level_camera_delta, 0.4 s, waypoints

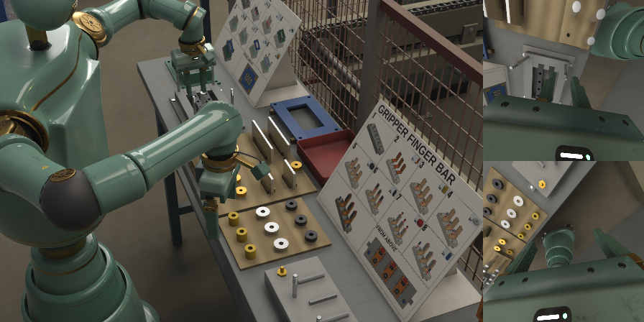R -56 822 907, -1 100 -1, -26 -1 -97, 110. L -146 892 1489, 1 100 0, -94 1 -33, 30. Base. Camera 1041, -1 61 79, 100 2 0

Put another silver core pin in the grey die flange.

R500500500 L486520422500500500500 B500500500
